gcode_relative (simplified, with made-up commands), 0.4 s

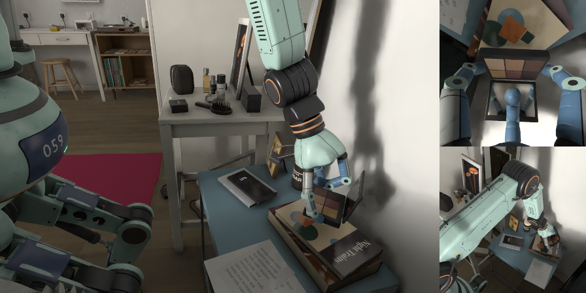R 585 -87 590, 41 -32 -85, 85 48 22, 78, tips 0 -60 148, 50 34 147, 18 -10 95. Camera 308 -437 917, 9 87 -48, 99 -10 1

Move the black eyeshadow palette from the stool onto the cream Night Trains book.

G91 G1 X7.4 Y-13.8 Z-25.4 A0.0 B-0.3 C-2.1 S62.9
